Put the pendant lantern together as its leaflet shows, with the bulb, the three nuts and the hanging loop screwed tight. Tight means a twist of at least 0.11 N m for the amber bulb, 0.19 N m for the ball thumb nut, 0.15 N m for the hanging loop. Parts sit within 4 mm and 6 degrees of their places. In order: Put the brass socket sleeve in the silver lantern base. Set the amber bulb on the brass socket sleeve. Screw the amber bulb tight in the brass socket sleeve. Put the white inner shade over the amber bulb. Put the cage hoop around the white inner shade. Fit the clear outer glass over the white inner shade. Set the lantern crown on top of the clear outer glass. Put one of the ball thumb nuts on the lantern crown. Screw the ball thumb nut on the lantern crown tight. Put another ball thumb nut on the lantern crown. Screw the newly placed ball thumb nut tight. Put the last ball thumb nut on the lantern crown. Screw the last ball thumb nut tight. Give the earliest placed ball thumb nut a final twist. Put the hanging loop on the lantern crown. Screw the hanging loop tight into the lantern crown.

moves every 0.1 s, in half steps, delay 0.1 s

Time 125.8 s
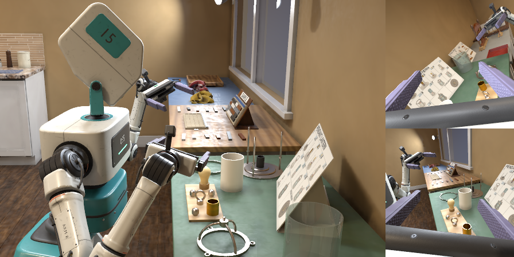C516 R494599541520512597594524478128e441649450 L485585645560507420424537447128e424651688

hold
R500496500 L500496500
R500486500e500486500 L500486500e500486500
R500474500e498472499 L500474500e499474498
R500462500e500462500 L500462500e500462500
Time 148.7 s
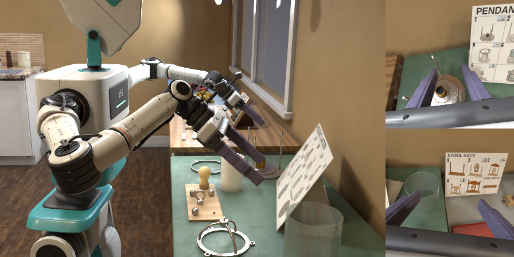C516 R541593482576564488484500401128e444574436 L569610667576565503504501400055e451562699

L472452411498504499500
L469462408499504502500
L469470406500504500500
L470478408500504500500
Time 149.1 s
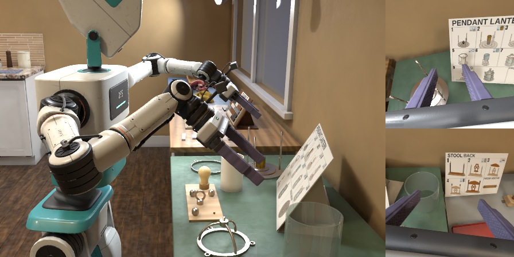C516 R541593482576564488484500401128e445575436 L562599647576565501501500400055e455557697

L472484417500504500500e536472477
L479488438e526474483
L486492461499502502500
L494498479499502502500
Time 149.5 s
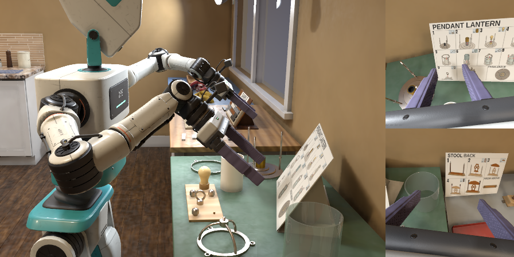C516 R541593482576564488484500401128e444574436 L556594630577564499499500400055e462551692

hold
hold
hold
B497500500
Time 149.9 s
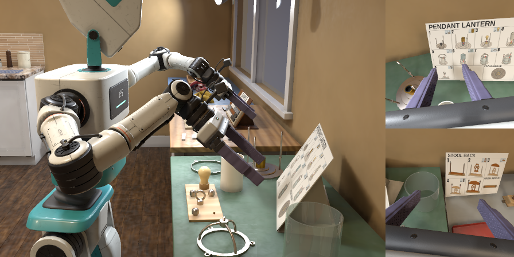C516 R541593482576564488484500401128e444574436 L555594627576565498498500400055e463551691

B490500500
B479500501
B467500502
L496496501 B457500502
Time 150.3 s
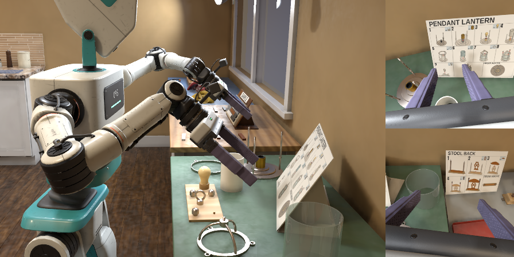C516 R536593482575565488484500401128e440574436 L549595628576565499498500400055e459551692

B449500502
B443500503
B439500503
B436500503
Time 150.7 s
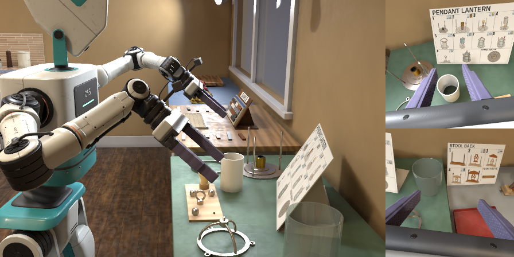C516 R513593486576564489485500401128e419574438 L525594631576565499499500400055e436551694

B436500503
B438499503
B442499502
B447500502
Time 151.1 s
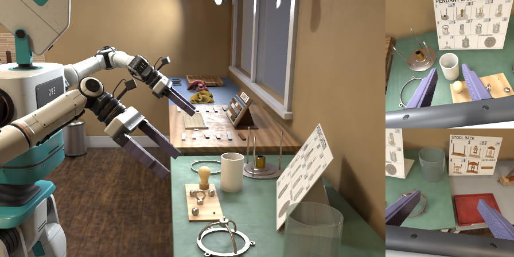C516 R485593489576564489486500401128e392574441 L496594635576565500500500400055e406551697

B454500502
B464500502
B474500501
B485500501
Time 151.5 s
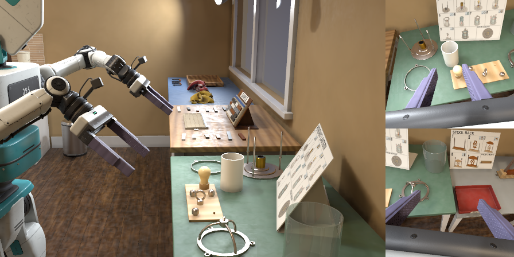C516 R466593491576564490486500401128e372574443 L476594637577564500500500400055e385551699

B495500502
B502500507
B506500515
B509500526
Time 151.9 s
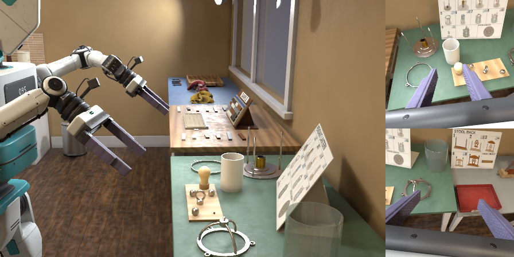C516 R466593493576564491488500401128e370574443 L474594639576565501502500400055e380551700

R501500503 L499500502 B511501536
B514501544
B517501552
R502500501 L499500502 B519501559
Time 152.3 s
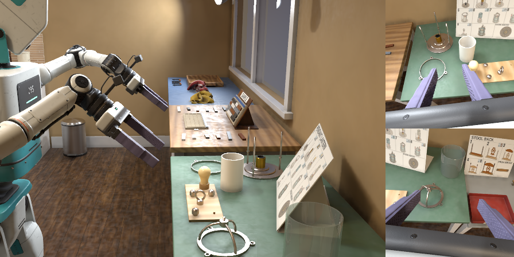C516 R480593511577564500500500400128e388574449 L471594656576565510514500401055e371551705

B521501565
B523501570
R501500503 B524502574
R500500503 B525502577
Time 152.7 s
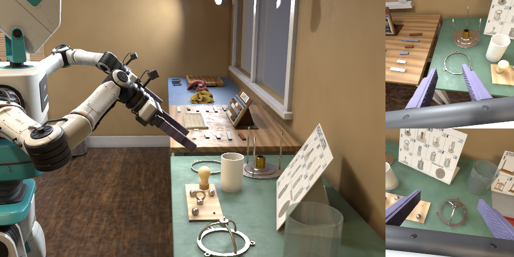C516 R500593544575564516521500402128e422574464 L460594685572565526534500406055e353551711

B525502578
L499500501 B525502578
B525502576
B524502574
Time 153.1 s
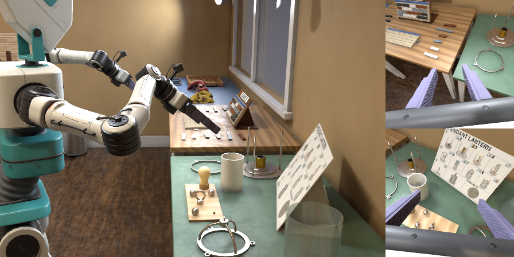C516 R513593588569564533544500410128e457575491 L440594714564565542555500417055e331551714

B522501570
L500500500 B521501565
B519501559
B517501551
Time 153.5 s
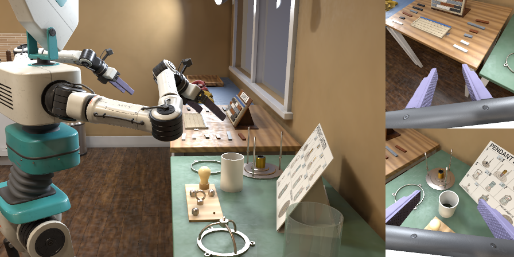C516 R516593627560564547562500421128e482575522 L418594736553565555572500430055e310551712

R499500498 B514501543
B511500535
L502500499 B508500526
R501498497 B505500516
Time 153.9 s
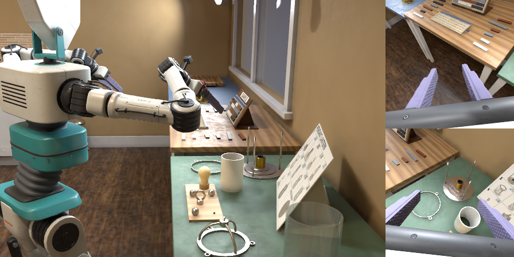C516 R514593651554564554571500430128e494575544 L403594746546565561580500440055e298551709

R501500496 L504500499
B504500495
B510500483
B517500472
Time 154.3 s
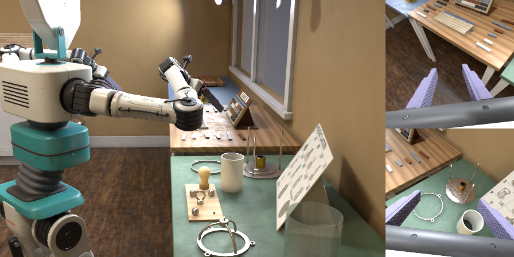C516 R514593652554564555571500430128e496574547 L403594747546564561580500441055e297551709

R505502502 B523499462
R504500499 L504500499 B528498453
B533498444
B537498437
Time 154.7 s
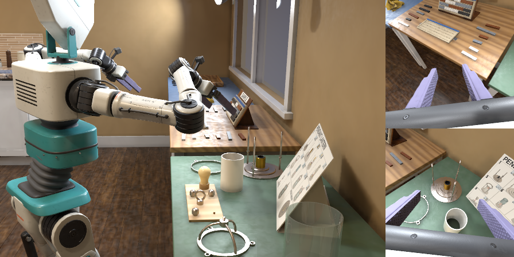C516 R529593640560564547562500421128e497574539 L431594749553565555572500431055e317551723

L503502501 B540498431
R502502499500502500500 B543497427
B544497425
B545497424
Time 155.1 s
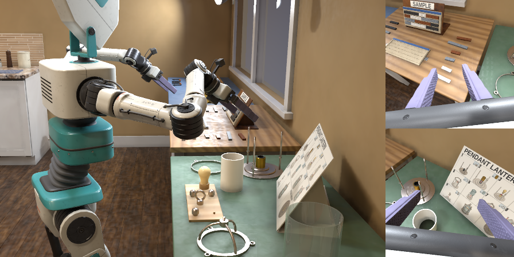C516 R549593616569564533543500410128e496574525 L477594744563565542555500417055e359550742

B544497425
B542497428
B539497432
B536498438
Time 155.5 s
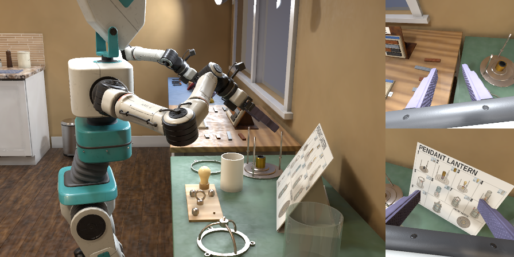C516 R564593587575564516521500402128e492574511 L524594728571565527535500406055e409550753

B531498446
B526499455
R497498501 L497498501 B520499465
R499498502 B514500476
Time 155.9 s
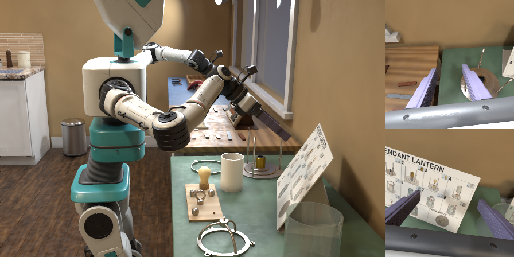C516 R571593565577564504505500400128e486574500 L553594710575565515520500402055e446550754

L496498503 B508500487
R498498504
R498500504500498500500
hold
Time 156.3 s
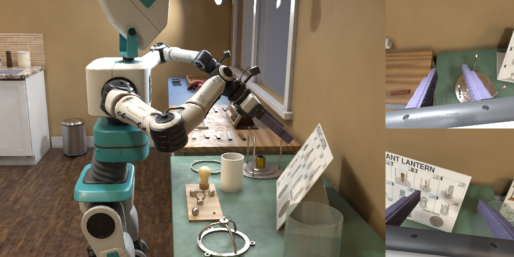C516 R572593561577564502502500400128e485574498 L558594706575565513516500401055e456551753

R501500498 L500500500
hold
hold
hold
L492508485502502501519
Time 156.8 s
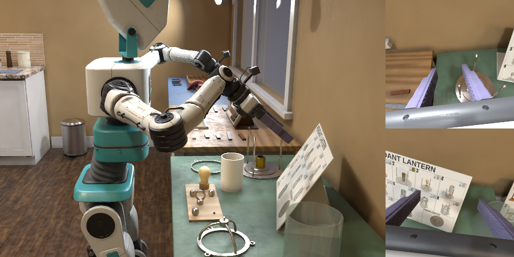C516 R571593561577564502503500400128e484574498 L558594706575565512516500401055e456551753

L482518469504506502500
L473528448504510504500
L464538430504512504500
L457544420506514505500
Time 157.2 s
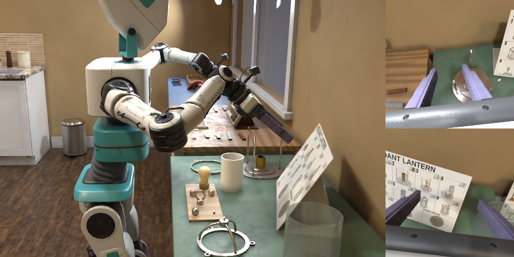C516 R571593561577564502503500400128e484574498 L554598700575566511512502401065e458551752

L455548417508516506500e547488474
L453548416508516511500e555484467
L451548415506516514500e560482456
L449550414506516519500
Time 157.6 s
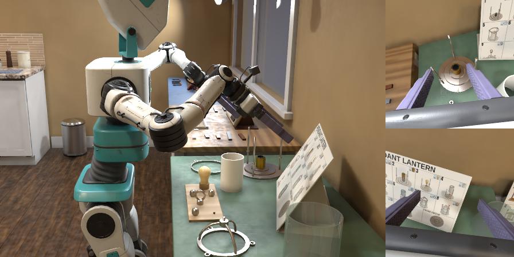C516 R571593561577564502502500400128e485574498 L544608681572569506500508400074e469549746

L450550417508516524500
L449550418507516530500
L449550420508516533500
L449546427507516535500
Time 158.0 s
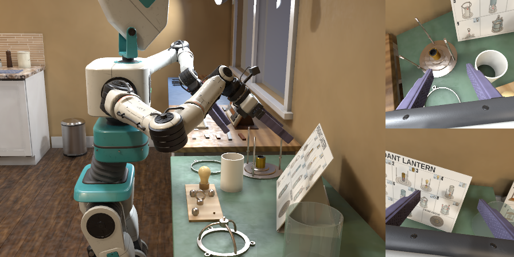C516 R571593561577564502502500400128e485575498 L533619663559581502486513402074e484546733

L456540433504514536500e543498441
L457538438502514537500
L458536441502514537500
L458536441503512535500
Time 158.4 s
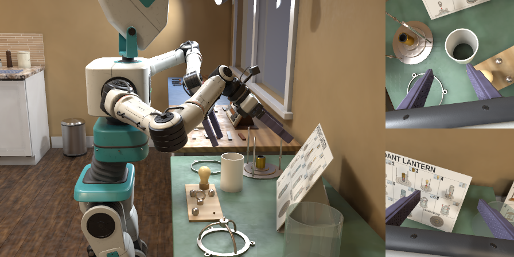C516 R571593561577564502503500400128e485574498 L523629647536593501472512405074e494546719

L458534441503512535500
L461534444499514533500
L465532453499512529500
L477532470499508520500
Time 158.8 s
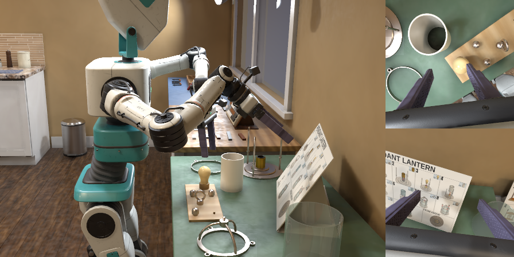C516 R571593561577564502502500400128e485574498 L513637634509600501460504408074e501552707

L489530486
L497520496499500502500
hold
hold
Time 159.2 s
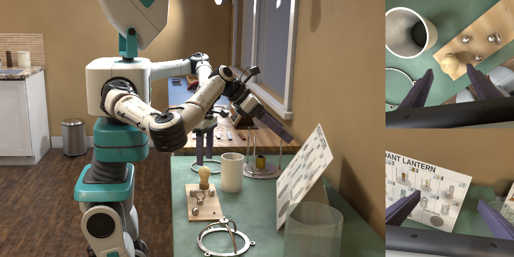C516 R571593561577564502503500400128e485574498 L510643630500600500457500410074e504557703

hold
L501512498
L501526498
L500536500
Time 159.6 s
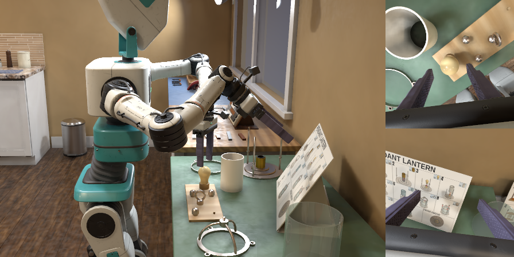C516 R571593561577564502503500400128e484574498 L510645630500600500457500410074e504558702

L500540500
L500540500
L500538500
L500532500498500499500
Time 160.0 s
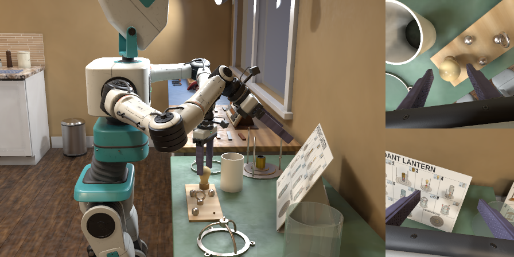C516 R571593561577564502503500400128e484574498 L510653630500600500457500410074e504562701

L500526500
L502514501e501500494
Le501494494
hold
